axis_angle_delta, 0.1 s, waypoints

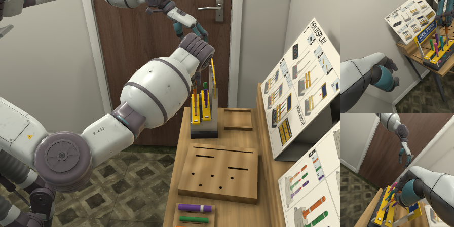R 753 83 202, 6 23 -97, 6 97 23, 0, tips 23 56 150, 29 74 155, 6 75 155. L 750 440 195, 12 -4 -99, -92 36 -13, 32, tips 23 -65 146, 30 -117 155, 6 -118 155. Base. Camera 724 -938 769, -5 83 -56, 100 2 -6

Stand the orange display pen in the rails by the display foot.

right position: 0.1 -0.1 -4.1; rotation: 0.68 -0.30 -0.67 0.8; thumb: 0.0 0.5 -0.3; index: 0.0 -0.3 -0.1; middle: 0.0 -0.4 -0.2
left position: 0.0 0.0 0.0; rotation: 0.40 -0.32 0.86 0.3; gripper: 3.2; thumb: 0.0 0.1 0.1; index: 0.0 0.0 0.0; middle: 0.0 0.0 0.0
base: 0.0 0.0 0.0
